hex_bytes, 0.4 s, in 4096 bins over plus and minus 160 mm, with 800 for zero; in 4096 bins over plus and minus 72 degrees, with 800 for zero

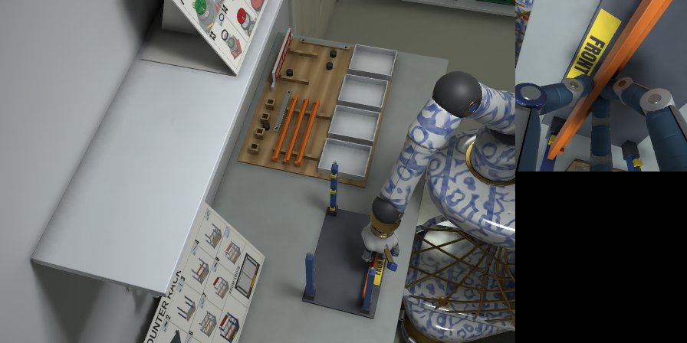R 188 1606 761, -5 100 2, -95 -5 29, 3, tips 0 -16 146, 5 3 145, -6 3 145. Base. Camera 1684, -7 84 54, 100 8 0

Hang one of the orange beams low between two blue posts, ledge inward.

8047FE830800800800FCD800800800800800800800800800800800800
